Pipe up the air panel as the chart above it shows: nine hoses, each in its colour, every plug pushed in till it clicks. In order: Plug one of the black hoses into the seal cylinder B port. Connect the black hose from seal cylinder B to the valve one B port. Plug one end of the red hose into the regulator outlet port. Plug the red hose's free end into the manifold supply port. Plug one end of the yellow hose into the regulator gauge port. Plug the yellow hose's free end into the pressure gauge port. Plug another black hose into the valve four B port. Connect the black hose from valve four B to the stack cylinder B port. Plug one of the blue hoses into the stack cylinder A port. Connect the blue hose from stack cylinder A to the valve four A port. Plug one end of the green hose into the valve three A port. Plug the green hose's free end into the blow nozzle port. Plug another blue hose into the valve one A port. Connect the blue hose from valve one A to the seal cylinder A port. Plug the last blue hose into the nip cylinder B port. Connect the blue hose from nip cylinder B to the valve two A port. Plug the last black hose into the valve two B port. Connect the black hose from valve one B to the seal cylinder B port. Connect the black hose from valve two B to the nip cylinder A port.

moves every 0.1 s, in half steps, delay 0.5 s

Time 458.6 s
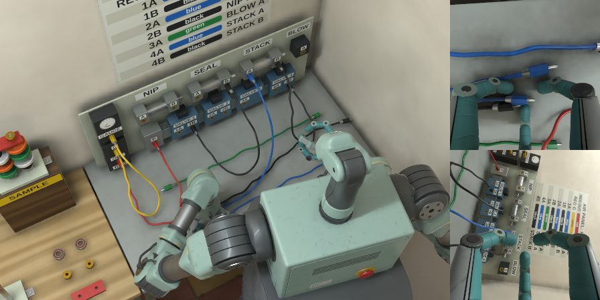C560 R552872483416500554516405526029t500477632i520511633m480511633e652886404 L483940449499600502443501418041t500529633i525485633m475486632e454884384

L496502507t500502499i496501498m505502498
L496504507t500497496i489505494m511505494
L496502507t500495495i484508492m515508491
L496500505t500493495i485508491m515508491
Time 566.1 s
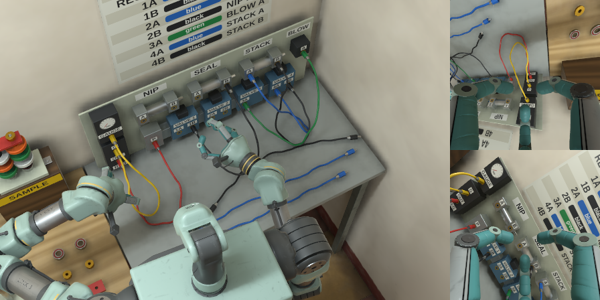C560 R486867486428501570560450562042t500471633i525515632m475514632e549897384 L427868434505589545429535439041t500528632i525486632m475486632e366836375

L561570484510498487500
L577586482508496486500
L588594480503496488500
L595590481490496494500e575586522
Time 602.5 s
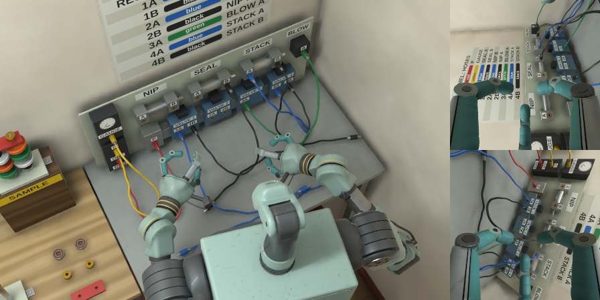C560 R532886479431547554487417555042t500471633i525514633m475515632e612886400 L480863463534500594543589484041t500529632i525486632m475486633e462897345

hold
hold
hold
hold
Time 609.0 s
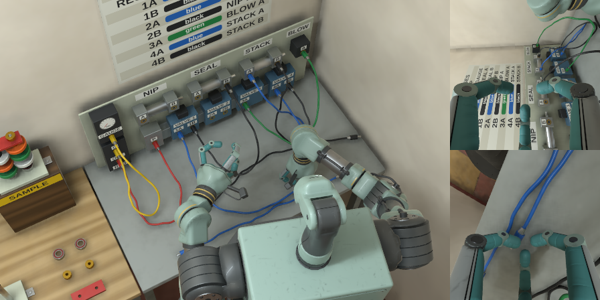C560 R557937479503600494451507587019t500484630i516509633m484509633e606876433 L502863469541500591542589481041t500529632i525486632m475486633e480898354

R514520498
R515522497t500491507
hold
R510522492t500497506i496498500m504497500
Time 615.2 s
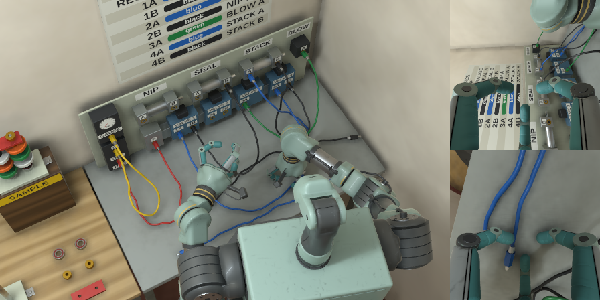C560 R550939483501600498451502587041t500473632i525514632m475515633e600876435 L502863469541500591542589481041t500529632i525486632m475486633e480898354

hold
Rt500497502
Rt500497502
hold
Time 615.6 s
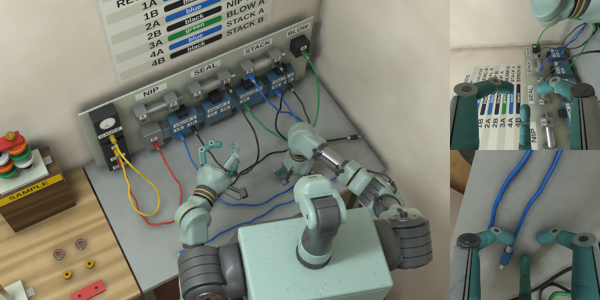C560 R554939484501600498451502587041t500473632i525514632m475515633e603875435 L502863469541500591542589481041t500529632i525486632m475486633e480898354

R502498498t500500499
Rt500501499
Rt500502499
hold
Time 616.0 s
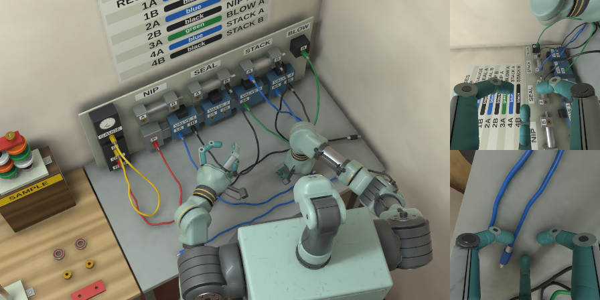C560 R556939485501600498451502587042t500471633i525514632m475515633e604875435 L502863469541500591542589481041t500529632i525486632m475486633e480898354

hold
hold
hold
R508496491
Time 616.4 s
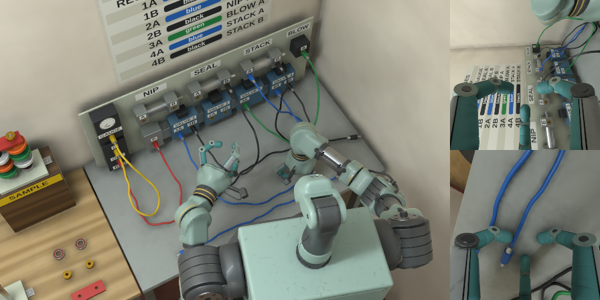C560 R556940485501600498451502587043t500470633i525514632m475515633e604875435 L502863469541500591542589481041t500529632i525486632m475486633e480898353

R515496486502498502500
R530496493
R540496505
R548496518500500500500
R547498522
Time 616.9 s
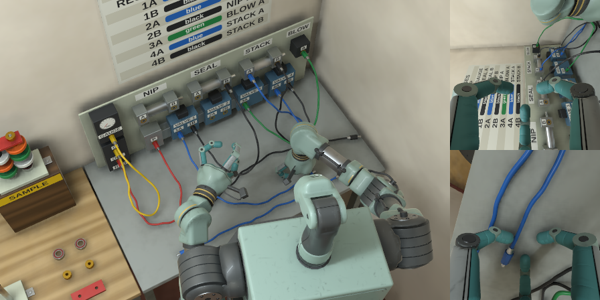C560 R556940485501600498451502587042t500471633i525514632m475515633e604875435 L502863469541500591542589481041t500529632i525486632m475486633e480898353

R533498518
hold
R506496501
hold
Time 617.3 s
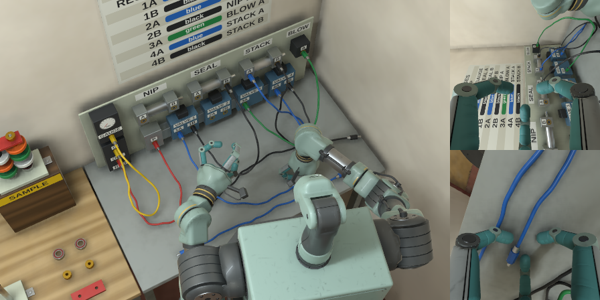C560 R560940484500600499450501587042t500471633i525514632m475515633e608876434 L502863469541500591542589481041t500529632i525486632m475486633e480898353

hold
hold
R500498498500498500500t500505500i497498500m504498500
R500498498500496500500t500512500i490494500m510494500
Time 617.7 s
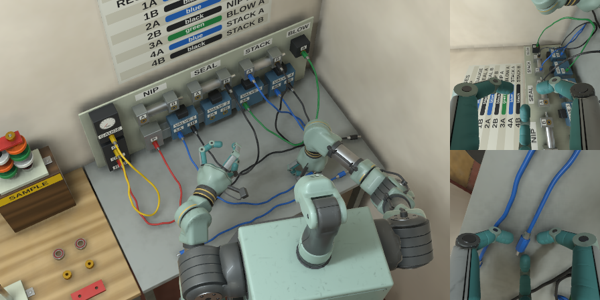C560 R566940488500600499450501587042t500471633i525514632m475515633e611874435 L502863469541500591542589481041t500529632i525486632m475486633e480898354

R503500496500494500500t500512500m510494500
R503500496500492500500t500510500i490494500m510494500
R505502497500490500500t500508500i491495500m509495500
R505502497500490500500t500495500i501500500m505497500
R505502497500492498500t500494499
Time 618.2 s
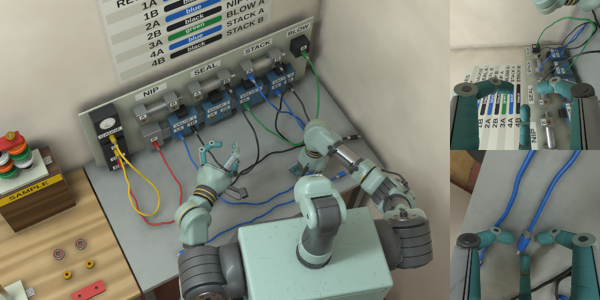C560 R566940488500600499450501586038t500474633i524514632m477514633e611874435 L502863469541500591542589481041t500529632i525486632m475486633e480898353

R505504497500494498500t500503496i494495495m505496495
Rt500509495i489493493m508494493
Rt500512494i485491491m511493491
Ri489493493
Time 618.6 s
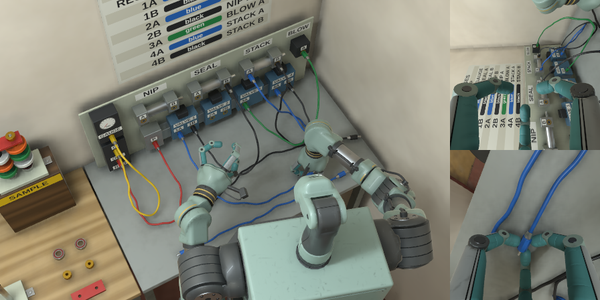C560 R566940487500600499446501584017t500484634i515510634m487509634e611874435 L502863469541500591542589481041t500529632i525486632m475486633e480898353

Rt500510495i492493495m508494494
Ri494493495
R498492498t500509495i496494496m506494495
R496482497t500510495i494493495m507493494
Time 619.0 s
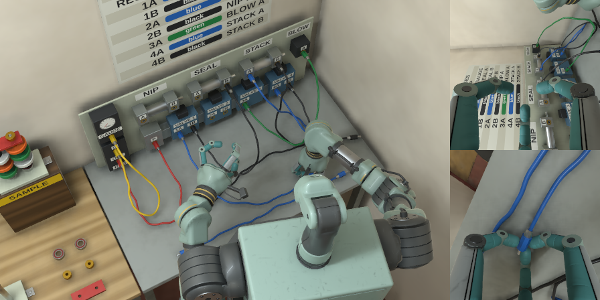C560 R567940487501600499443502582012t500482632i511508631m491506631e612874435 L502863469541500591542589481041t500529632i525486632m475486633e480898354

R490464496t500509495i496494496m505494495
R487444496t500507496i498494498m503495497
R485436495e496488511
R487442496
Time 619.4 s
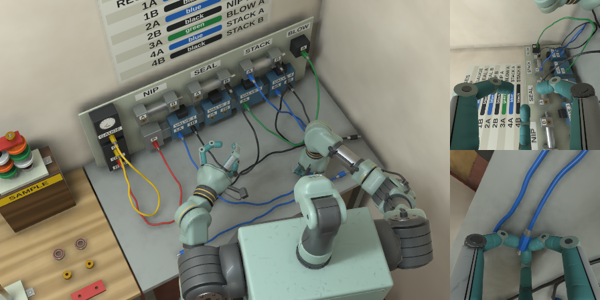C560 R567940487501600499443502582010t500483632i509508630m492506630e612874435 L502863469541500591542589481041t500529632i525486632m475486633e480898354

R490458496m503494497
R494476497
hold
hold
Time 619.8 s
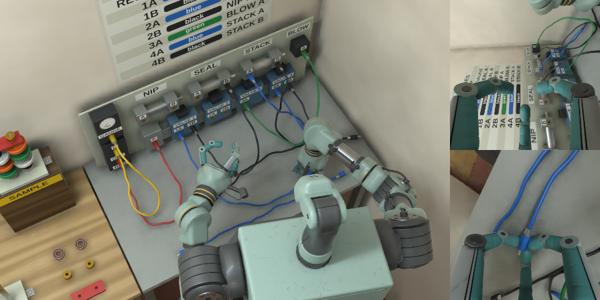C560 R565935487501600499443501582011t500482632i509508631m492506630e612873435 L502863469541500591542589481041t500529632i525486632m475486633e480898354

Rt500508495m503494497
hold
R498494498500498500500 Lt500496500i496502500m504502500
R494486497502496502500t500509494i497493496m503493496 L500496498499500496500t500495500m505502500
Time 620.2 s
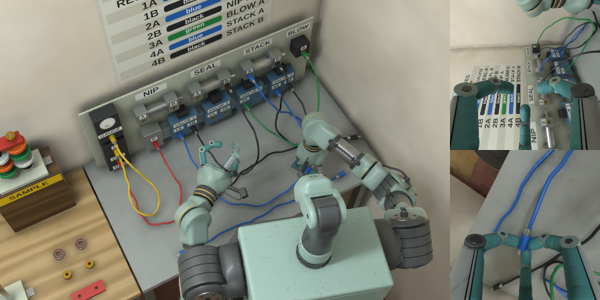C560 R564929487501600499443501582011t500482632i510507631m492506631e612872436 L502863469541500591542589481041t500529632i525486632m475486633e480897353

R486474498503494505500 L500496498496502489500t500495500i496502500m505502500
R474454496509490508500t500510494 L501496496490502478500t500499500i498501499m502501499
R460434495512484510500m504493496 L501496496485504469500t500497498i494503497m506503496
R448412493518478513500 L501496496482504462500t500501500i499501500m502501499
R439398491520474516500t500510493i496493496 L503494496483504460500t500498499i495503498m506504498
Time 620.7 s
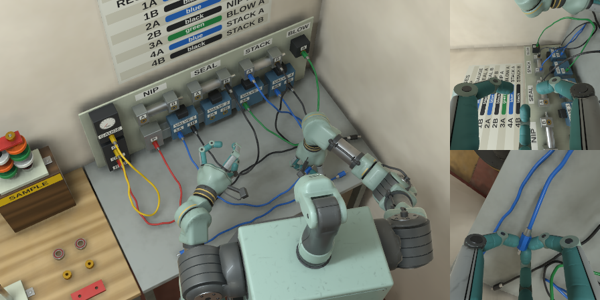C560 R564929487501600499443502582011t500482632i510507631m492506631e612872437 L502863469541500591542589481040t500528632i524486632m475486633e480897353

R432390494522474516500 L501496496485504467500t500500501i502499502m498499502
R425390497519474518500i496492496m504492496e479478529 L501496496488502474500
R420398504515476519500e464476532
R412404513509480520500e449474536
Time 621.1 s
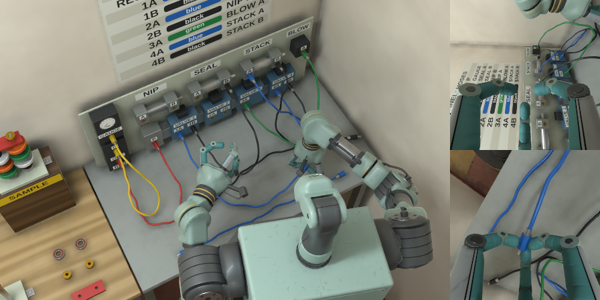C560 R560923487498600502439497579011t500482632i510507631m492506631e613871437 L502863469542500591550583477030t500524632i520488632m480488632e480897354

R406412524505484519500t500511493m505492495e436466540
R401416531501488518500e424462541
R398422535497490520500
R398424535497492520500
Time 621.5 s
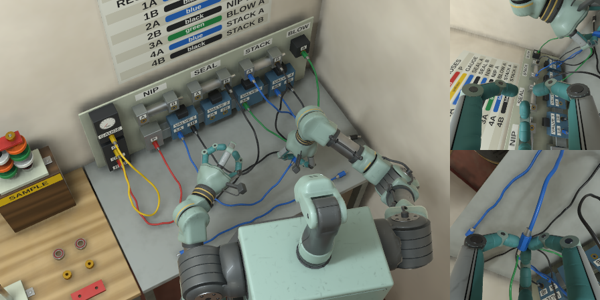C560 R550907486488598513429483569010t500482632i510507631m492506630e613868441 L503863468544500590564570469027t500523632i519489632m482489632e481897354

R407430532495492517500
R418438528497494516500
R437452522498496512500
R457464515498496510500
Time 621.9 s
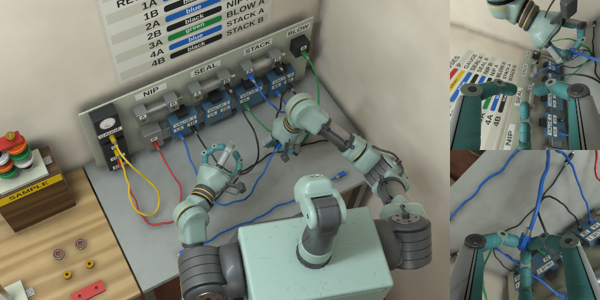C560 R535893490477596515425472560010t500482632i510507631m492506631e604863447 L503863468544500590566567468029t500523632i520489633m481489632e482898354

R476478508
hold
Rt500511492i497492496m504492496
hold
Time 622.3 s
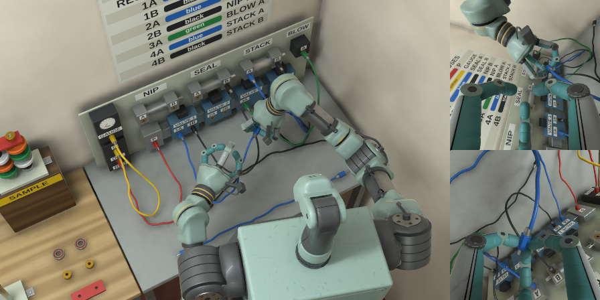C560 R519882495467594511425467558010t500482632i510507631m492506630e591856452 L502863468544500590566567468029t500523632i520489633m481489632e482898354

hold
hold
hold
hold
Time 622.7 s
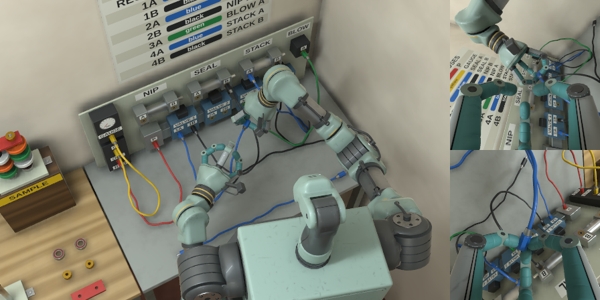C560 R513877498463592509426464557010t500482632i510507631m492506630e586852454 L502863468544500590566567468029t500523632i520489633m481489632e482898354

R504498499
hold
Rt500512492i497492497m503491496
R503496496
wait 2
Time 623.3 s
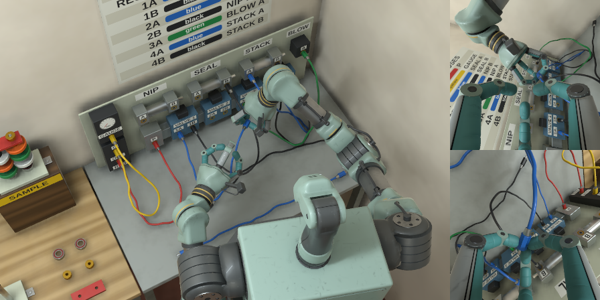C560 R513877498463592510426464557010t500482632i510507631m492506631e586852454 L502863468544500590566567468029t500523632i520489633m481489632e482898354

Le479498504
Le437492501
Le398484500
Le380476503
